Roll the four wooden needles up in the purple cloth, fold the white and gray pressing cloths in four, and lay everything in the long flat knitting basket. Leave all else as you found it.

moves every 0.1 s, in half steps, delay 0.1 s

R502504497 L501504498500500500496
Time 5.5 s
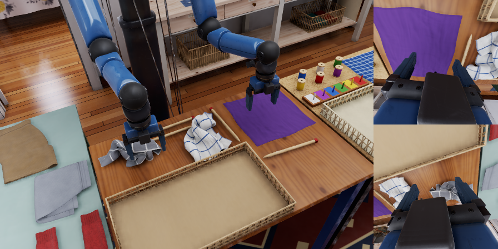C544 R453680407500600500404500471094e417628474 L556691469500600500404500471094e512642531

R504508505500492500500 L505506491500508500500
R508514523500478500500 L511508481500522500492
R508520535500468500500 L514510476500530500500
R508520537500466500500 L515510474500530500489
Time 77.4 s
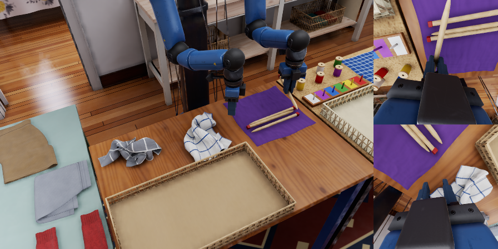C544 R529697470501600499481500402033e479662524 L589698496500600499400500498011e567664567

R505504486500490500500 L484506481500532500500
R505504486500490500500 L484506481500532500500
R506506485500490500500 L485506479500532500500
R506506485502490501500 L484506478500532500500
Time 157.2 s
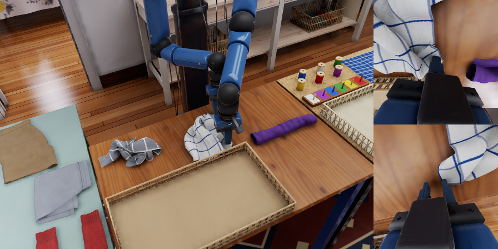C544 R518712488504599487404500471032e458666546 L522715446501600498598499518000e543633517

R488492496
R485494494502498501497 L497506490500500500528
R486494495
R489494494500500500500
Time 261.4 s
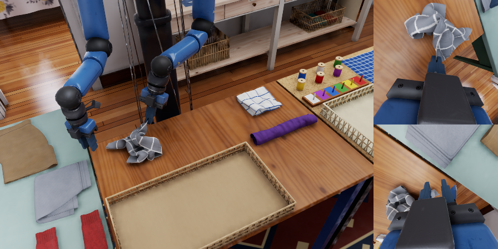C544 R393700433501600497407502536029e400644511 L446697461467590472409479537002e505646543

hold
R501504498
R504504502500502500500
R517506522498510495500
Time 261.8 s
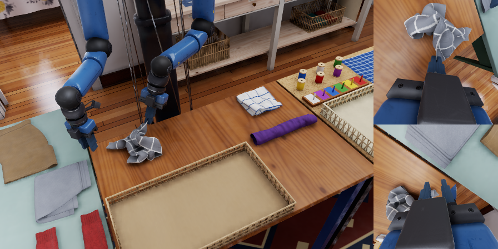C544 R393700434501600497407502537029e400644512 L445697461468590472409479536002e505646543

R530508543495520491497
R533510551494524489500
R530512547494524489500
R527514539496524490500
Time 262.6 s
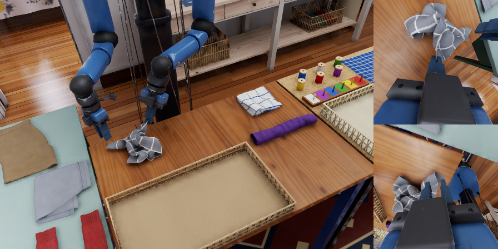C544 R404704450514598486427520566026e402646534 L445697461468590472409479536002e505646543

R509526499496508494500
R505532498498504495500
R505534498497502497500
R504532495497502497500
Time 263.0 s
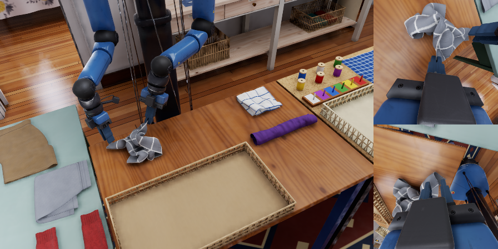C544 R406710450517597483431524568026e403646536 L445697461468590472409479536002e505646543

R503528497499504497500
R502522496
R501520498498500499500
R501518498
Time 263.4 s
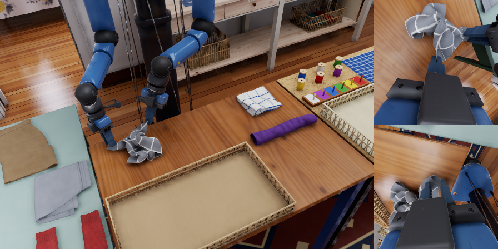C544 R406714450518597481432526569026e403646536 L445697461468590472409479536002e505646543

R501514498
R501510498502500501497
hold
hold
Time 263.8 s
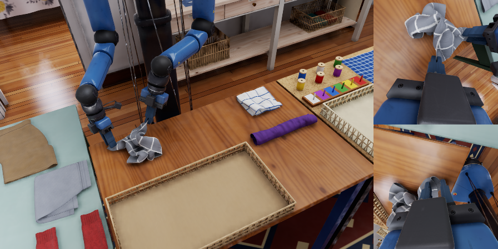C544 R406715450518597482432526569025e403646535 L445697461468590472409479536002e505646543

R501510498501500498496
hold
hold
hold
L502498486499508497500
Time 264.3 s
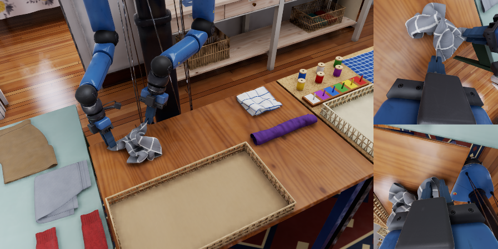C544 R406715450518597482432526569021e403646535 L445697461468590472409479536002e505646543

L503492473496514494500
R501508498500500500503 L502488468497516492500
L502488470497516492500
L502490470497514492500
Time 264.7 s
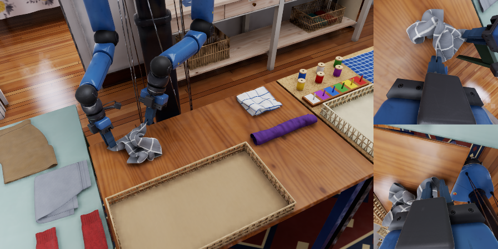C544 R406715450518597482432526569021e403646536 L446695456469591473413484546002e503645538

L502488470494514493500
L503488473494516493500
L501490472496516494500
L501490472498512495500
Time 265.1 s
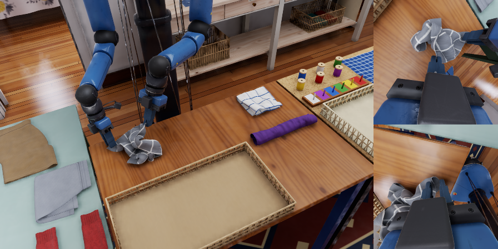C544 R406715450518597482432526569021e403646536 L446691450470592473418490556002e501644533

L501488472498510495500
L503490473499510493500
L503490473498510495500
L501490472498510495500
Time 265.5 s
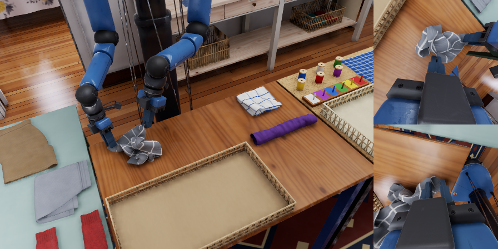C544 R406715450518597481432526569024e403646536 L447688445472592474422494563002e499643528

L500490474498510495500
L502492475498510495500
L500490474498510495500
hold
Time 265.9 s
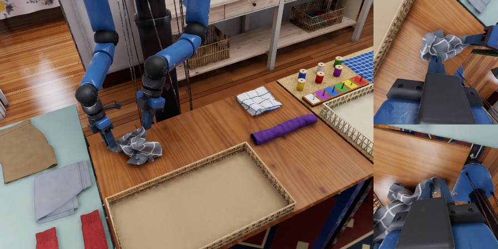C544 R406715450518597481432526569024e403646536 L447685440473593474427498569002e497641523

L500502494
hold
hold
L500504496
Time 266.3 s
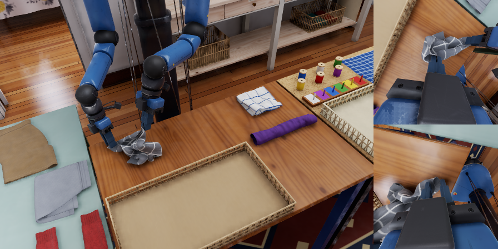C544 R406715450518597481432526569024e403646536 L447684439474593474428499570002e496641523

hold
hold
hold
R497508501494500493500
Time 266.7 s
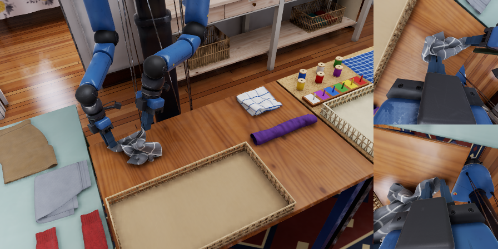C544 R406715450518597481432526569024e403646536 L447684439474593474428499570002e496641523

R497506503486500488500
R497506503485500485500
R497506503485500485500
R497506501485500485500
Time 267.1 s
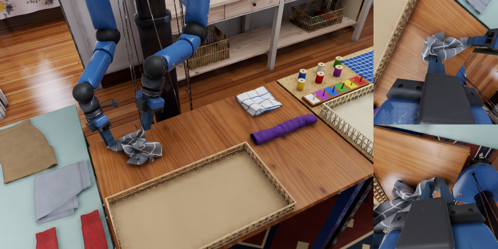C544 R406714450530590469437543565024e404645541 L447684439474593474428499570002e496641523

R497506501484500482500
R497506501484500482500
R500506500485500485500
R501506498485500485500
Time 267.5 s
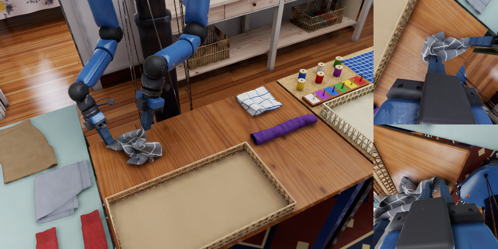C544 R405713450539583460442556559024e407645544 L447684439474593474428499570002e496641523

R503506497486500486500 L500504496500502500500
R503508497490500492500 L499502491
L499500487498504499500
L501500483499506497500
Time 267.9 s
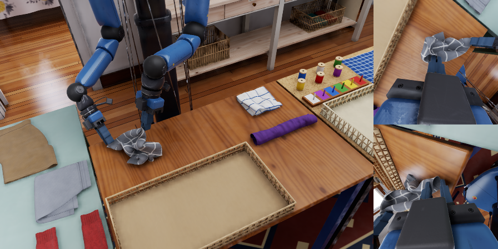C544 R405713451545577454447564555024e408645545 L447684438474593474429500571002e496641522

L501498481
L500498485500502500500
hold
hold
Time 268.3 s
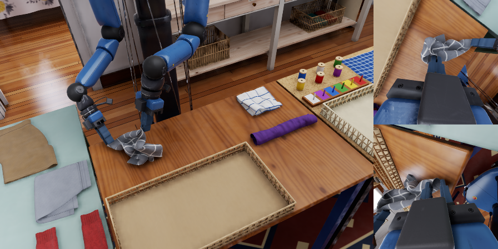C544 R405713450545577454447564555024e408645545 L447683436474593474431500572002e496640520

hold
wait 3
R500504500504498502500 L499506497
R497498501505498504500 L496508498
R496492500507500505500
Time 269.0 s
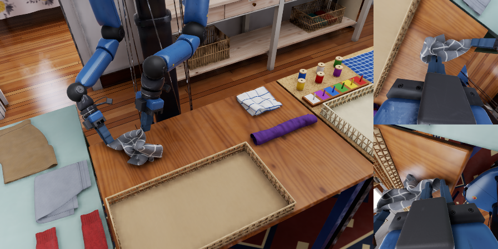C544 R405713451544578455445563555024e408645545 L447683436474593474431500572002e496640520

R495490502507500505500 L498506499
R497490503506500507500 L497504501
R499490502506500507500 L498504499
R497494501511500509500
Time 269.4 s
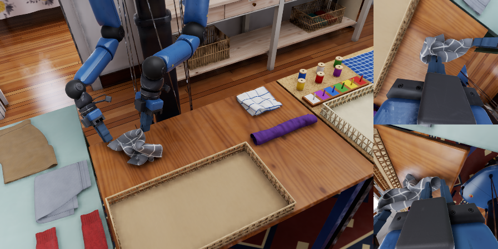C544 R404710452541582459443558558024e408644546 L446683437474593474431500572002e496641520

R496496498515500515500
R498496499516500518500
R498496499517500516500
R498496499517500516500
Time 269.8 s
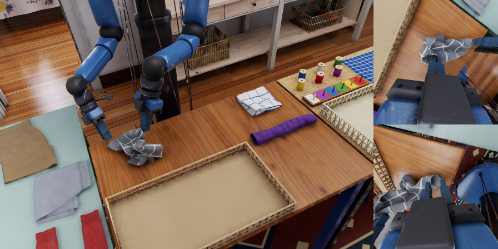C544 R404708452531590468437544564024e405645544 L446683437474593474431500572002e496640520

R500496500518500518497
R500498500518500518500
R501498498517500516500
R502498496517500516497
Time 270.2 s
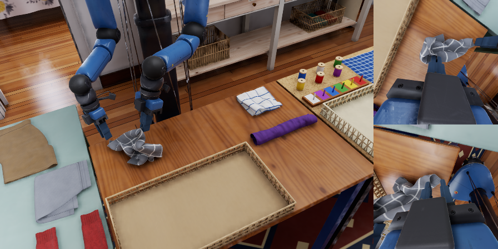C544 R403706453518596481432527569023e403645539 L446683437474593474431500572002e496640520

R502498496517500516500
R503502499511500509500
hold
R501504498
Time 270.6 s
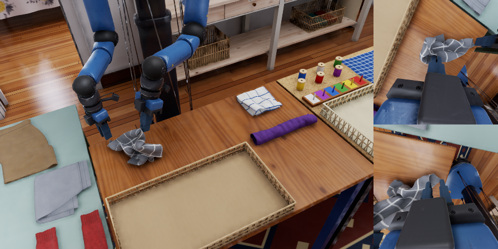C544 R404706453510599490431514571021e402646535 L446683436474593474431500572002e496640520

hold
R501504498
R501512503503508503500
R501520507505516504503
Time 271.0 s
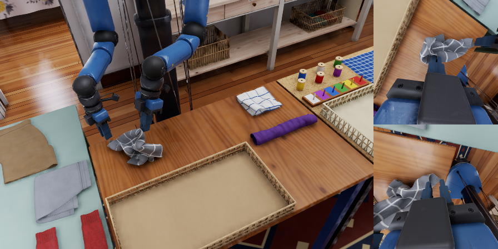C544 R404706453509599490431514571021e402646535 L446683437474593474431500572002e496640520

R501522507505518504500
R500522504507518505500
R501520503507520505500
R502520501507518505500
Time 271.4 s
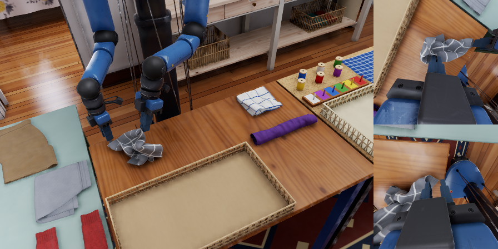C544 R404710455504600494443507582024e402646535 L446683437474593474431500572002e496640520

R503520499505510504500
R502518494504504502500
R502518494504500502500
R503518493504500502500
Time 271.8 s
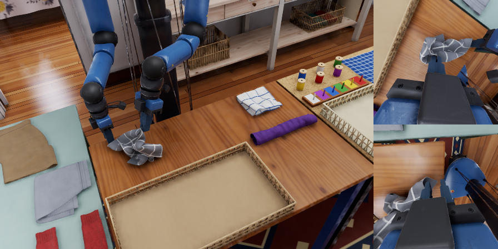C544 R404713455502600497447503585024e402646532 L446683437474593474431500572002e496640520

R503516493
R502514494
R502514494
R502512494
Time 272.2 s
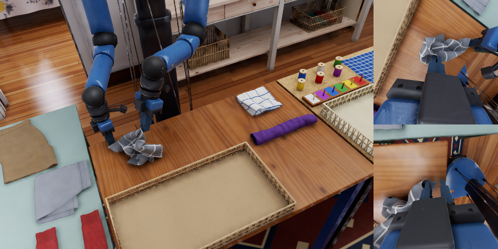C544 R405716454501600498447502585024e402646530 L446683437474593474431500572002e496640520

R502510496
hold
hold
hold
R502506496502500501496
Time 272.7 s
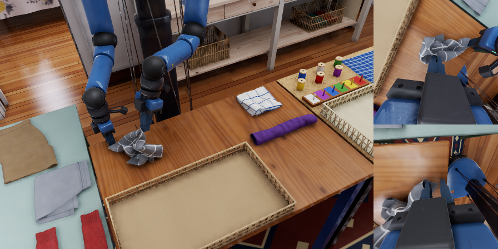C544 R405717453501600498447502585024e402646530 L446683437474593474431500572002e496640520

R502506494502500501492
R503506493500500500500
R503506493500500500488
R502506494500500500500
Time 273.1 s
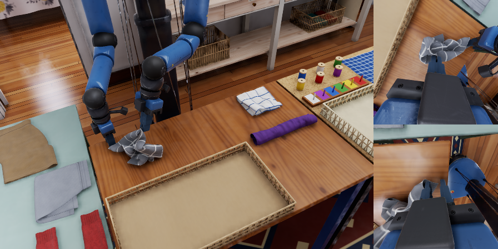C544 R405717453501600498447502585013e402646529 L446683437474593474431500572002e496640520

R502506494500500500496
R504506495
R502506494500500500497
hold
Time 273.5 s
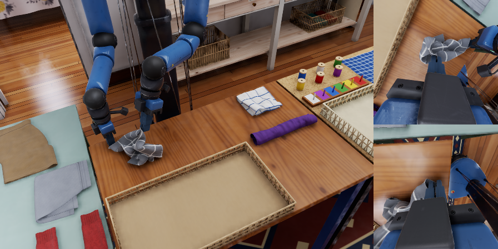C544 R406717452501600498447502585001e402646529 L446683437474593474431500572002e496640520

R502508496
hold
hold
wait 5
R502500496500494500500
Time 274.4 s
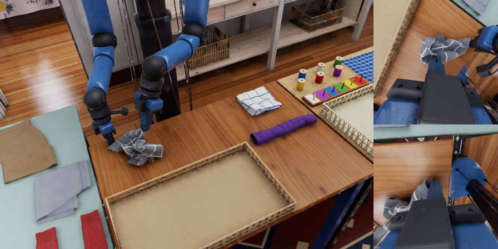C544 R406717452501600498447502585000e402646528 L446683437474593474431500572002e496640520

R504494495498488499500
R505490493498486499500
R504488495500486500500
R503486497500486500500
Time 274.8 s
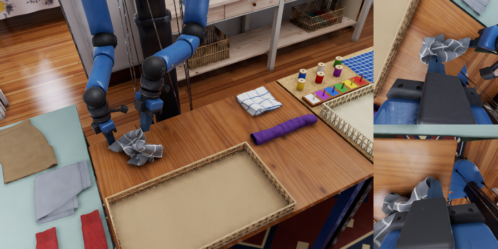C544 R407714451502600497439503579000e402646529 L446683437474593474431500572002e496640520

R503486497500486500500
R502488494500488500500
R502490494500488500500
R504488495500486500500
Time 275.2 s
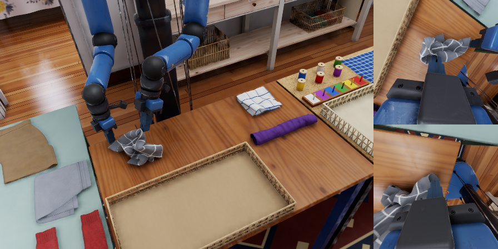C544 R407710451502600497432503573000e402646529 L446683437474593474431500572002e496640520

R503488497500486500500
hold
hold
hold
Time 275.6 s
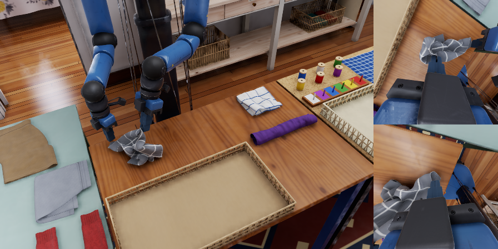C544 R407708451502600497427503568000e402646529 L446683437474593474431500572002e496640520

R501504498499488502507
R501504503501474503510
R500506504502470501500
R500506504502470501508
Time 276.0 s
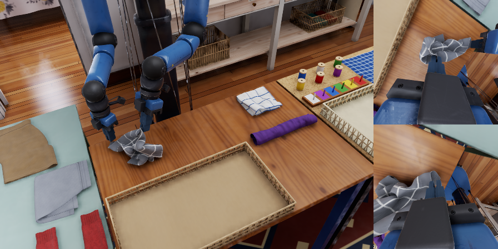C544 R408708452502600498417503556010e402646529 L446683437474593474431500572002e496640520

R500506504502472501500
R500506504502472501505
R500504504501470503500
R500504504501470503505
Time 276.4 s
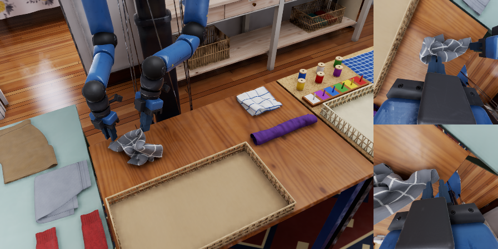C544 R407708453501600499407501536018e402646530 L446683437474593474431500572002e496640520

R500506506502470501500
R500506504500472500504
R498504504500472500500
R498504504502472501500
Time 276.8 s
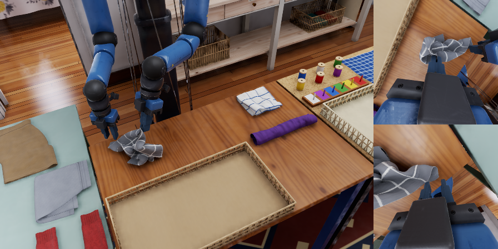C544 R407709455500600499401501515027e402646532 L446683437474593474431500572002e496640520

R500504500502484501500
hold
R501504498
R501504498500500500500
R502506496500498500500
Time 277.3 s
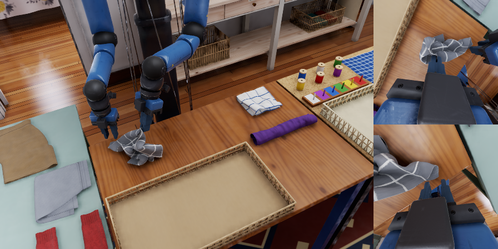C544 R407709455500600500400500508027e402646532 L446683437474593474431500572002e496640520

R505510493500496500500
R508514492500492500500
R506518490500490500500
R506518490500490500500
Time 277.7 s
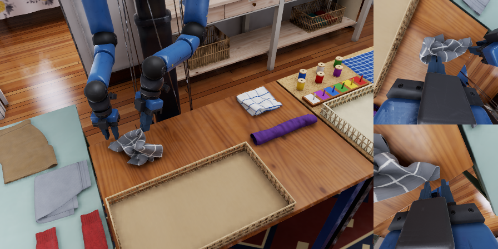C544 R408711454500600500400500502027e402646530 L446683437474593474431500572002e496640520

R506516492500488500500
R505516493500490500500
R503516493500494500500
R503516493
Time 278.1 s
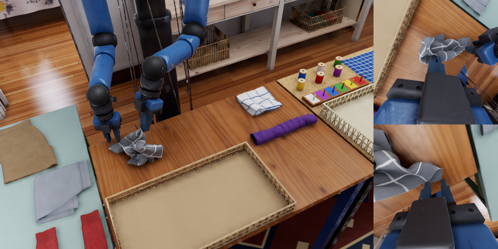C544 R409713453500600500400500495027e402646529 L446683437474593474431500572002e496640520

R503516493
R502516494
R502514494
R502514496
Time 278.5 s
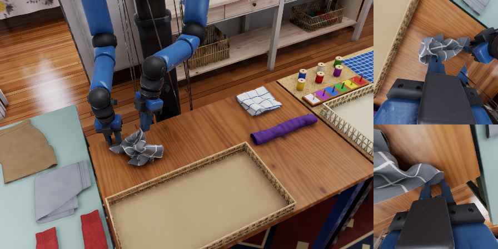C544 R410716452500600500400500495027e402646527 L446683437474593474431500572002e496640520

hold
hold
hold
R501508498502500501496
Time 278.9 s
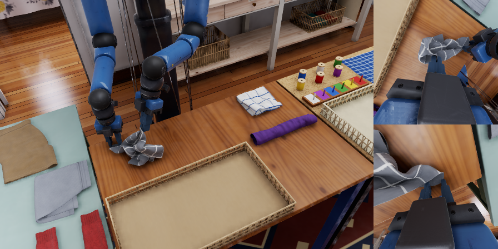C544 R410717452500600500400500495027e402646527 L446683437474593474431500572002e496640520

hold
R501508498500500500500
hold
hold
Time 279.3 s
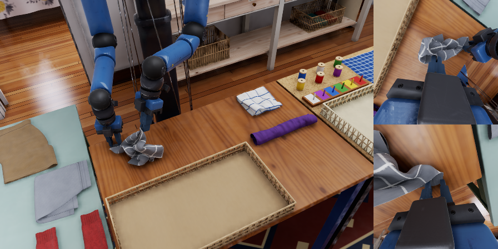C544 R410717452500600500400500495024e402646527 L446683437474593474431500572002e496640520

hold
R501508498502500501495
hold
hold
R498508499
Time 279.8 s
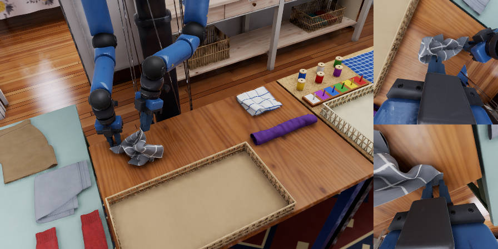C544 R410717452500600500400500495019e402646527 L446683437474593474431500572002e496640520

R498508499500500500496
hold
hold
hold
R501508498502500501495
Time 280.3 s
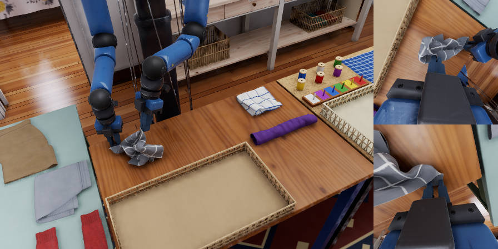C544 R410717452500600500400500495012e402646527 L446683437474593474431500572002e496640520

hold
hold
hold
R498508499500500500497
hold
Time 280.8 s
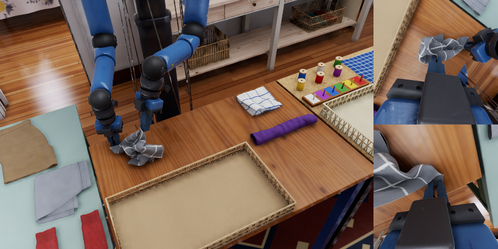C544 R410717452500600500400500495008e402646527 L446683437474593474431500572002e496640520

hold
hold
R501508498502500501497
hold
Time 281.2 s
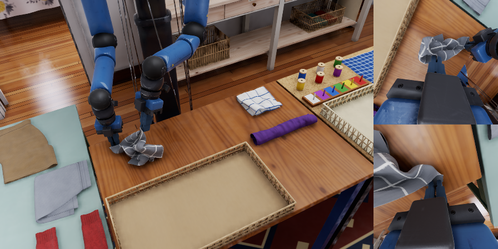C544 R410717452500600500400500495001e402646527 L446683437474593474431500572002e496640520

R500508500500500500506
hold
hold
hold
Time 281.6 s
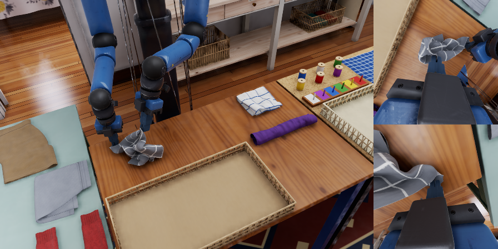C544 R410717452500600499400500495004e402646527 L446683437474593474431500572002e496640520

hold
R501508498502500501495
hold
hold
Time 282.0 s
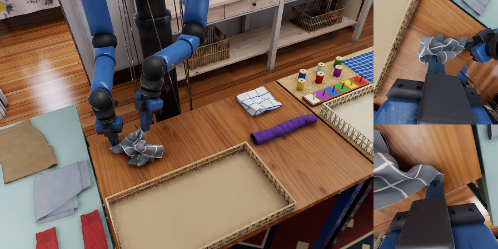C544 R410717452500600500400500495004e402646527 L446683437474593474431500572002e496640520

hold
hold
R498508499
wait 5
L499504487496500498500
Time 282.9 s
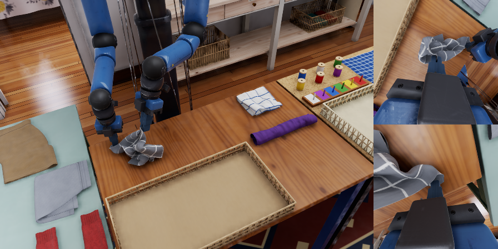C544 R410717452500600500400500495000e402646527 L446683437474593474431500572002e496640520

L497506475494500498500
L496506472494500498500
L495506470493500497500
L495506470493500497500
